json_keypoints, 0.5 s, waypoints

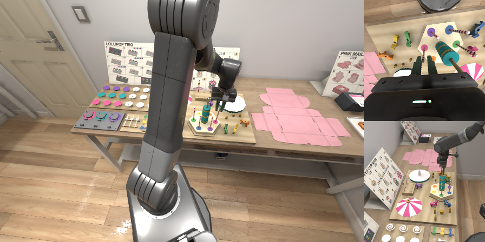R 308 -411 157, 0 0 -100, 50 87 0, 15. Camera -98 -32 685, 59 -24 -77, -38 -92 0
{"arm": {"points": [308.3, -411.8, 277.1, 299.6, -426.6, 157.0, 317.1, -396.3, 157.1]}}

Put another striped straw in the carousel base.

{"arm": {"points": [363.2, -418.1, 332.5, 353.8, -434.4, 212.5, 372.8, -401.6, 212.5]}}
